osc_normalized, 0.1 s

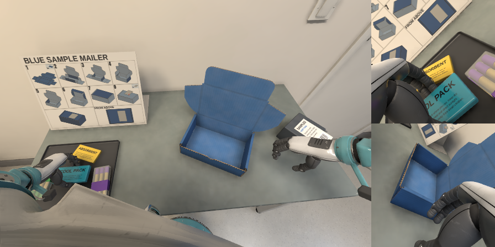R 405 -211 130, 0 0 -100, 43 90 0, 42, tips 15 18 124, 21 75 125, 4 75 126. L 182 456 35, 0 0 -100, -93 -37 0, 54, tips 15 -10 124, 21 -79 125, 4 -79 125. Base. Head 18 54. Camera 136 23 579, 56 18 -81, 31 -95 0

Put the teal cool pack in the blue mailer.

[0.000, 0.000, 0.000, 0.000, 0.000, 0.000, 0.13, 0.000, 0.000, 0.000, 0.000, 0.000, 0.000, 0.000, 0.000, 0.000, 0.098, -0.069, 0.068, 0.000, 0.001, -0.182, 0.20, 0.000, 0.000, 0.000, 0.000, 0.008, -0.003, 0.001, 0.010, -0.001, 0.000, 0.000, 0.000, 0.000, 0.000]
